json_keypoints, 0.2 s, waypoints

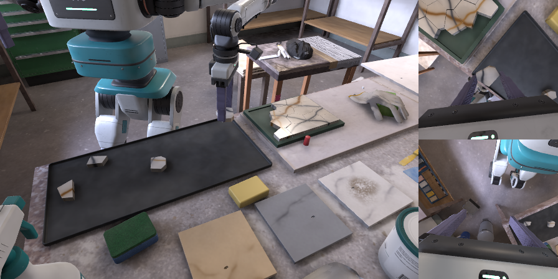R 321 -189 291, 0 0 -100, 0 100 0, 128. L 207 441 69, 1 1 -100, 100 -10 1, 67. Camera 870 540 508, -75 -17 -64, -21 98 -2
{"right": {"points": [321.4, -188.6, 411.3, 321.4, -262.7, 291.4, 321.3, -114.7, 291.3]}, "left": {"points": [205.8, 440.5, 188.7, 249.9, 436.9, 69.0, 163.3, 445.3, 68.5]}}

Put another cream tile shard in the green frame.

{"right": {"points": [321.3, -188.7, 411.4, 321.3, -262.7, 291.4, 321.3, -114.7, 291.3]}, "left": {"points": [192.4, 483.7, 197.7, 233.4, 479.3, 77.7, 151.5, 488.0, 77.7]}}
